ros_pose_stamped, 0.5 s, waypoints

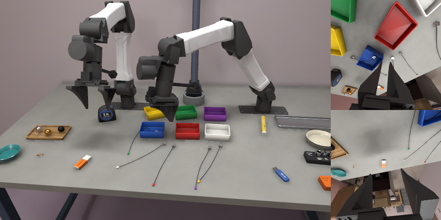R 331 -323 952, 42 -3 -91, 6 100 -1, 75. L 284 -79 887, 13 -17 -98, 89 45 4, 19. Camera 1033 8 1361, -85 -12 -51, -12 99 -3
right_pose: {position: {x: 0.3307, y: -0.3225, z: 0.9519}, orientation: {x: 0.027, y: 0.976, z: -0.010, w: 0.218}}
right_gripper: {position: 0.0750}
left_pose: {position: {x: 0.2841, y: -0.0787, z: 0.8869}, orientation: {x: 0.523, y: 0.846, z: -0.038, w: 0.098}}
left_gripper: {position: 0.0189}

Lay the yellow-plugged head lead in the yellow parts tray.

left_pose: {position: {x: 0.3142, y: 0.0685, z: 0.8834}, orientation: {x: 0.277, y: 0.944, z: -0.035, w: 0.176}}
left_gripper: {position: 0.0219}
